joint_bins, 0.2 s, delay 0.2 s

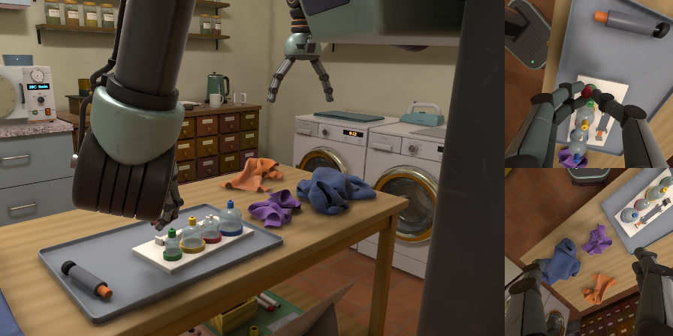R joints 61 -22 47 -11 -110 -74, 642 -27 341, 0 0 -100, 0 100 0, 126, tips 0 -75 146, 12 74 147, -12 74 147. L joints 3 15 101 15 -104 -128, 434 313 121, 0 0 -100, 66 75 0, 6, tips 0 11 145, 12 -14 147, -12 -10 145. Torso joints 886. Base. Camera -309 260 429, 95 -17 -27, -17 -99 2

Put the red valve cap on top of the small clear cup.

128 128 129 128 128 128 255 128 128 128 128 128 128 128 128 128 147 108 105 108 132 126 0 128 128 128 128 128 128 128 128 128 128 128 128 128
